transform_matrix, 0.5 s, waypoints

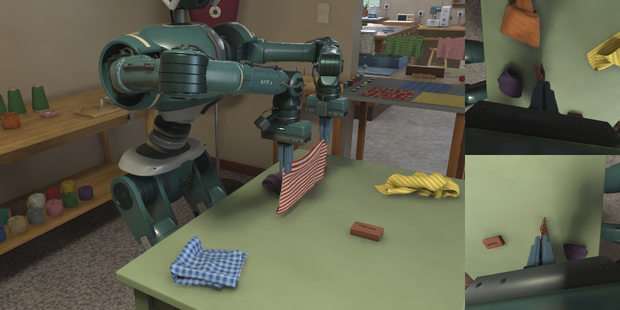R 392 -65 946, 0 2 -100, -100 0 0, 3. L 392 179 951, -1 1 -100, 100 0 -1, 2. Base. Camera 849 -977 1362, -52 78 -35, 83 55 -2
right matrix: -0.003 -1.000 0.003 0.392 -1.000 0.003 0.021 -0.065 -0.021 -0.003 -1.000 0.946; gripper: 0.003
left matrix: -0.002 1.000 -0.011 0.392 1.000 0.002 0.006 0.179 0.006 -0.011 -1.000 0.951; gripper: 0.002
base: 0.000 0.000 0.000

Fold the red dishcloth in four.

right matrix: -0.003 -1.000 0.003 0.392 -1.000 0.003 0.020 -0.065 -0.020 -0.003 -1.000 0.946; gripper: 0.000
left matrix: -0.002 1.000 -0.010 0.392 1.000 0.002 0.006 0.179 0.006 -0.010 -1.000 0.951; gripper: 0.000
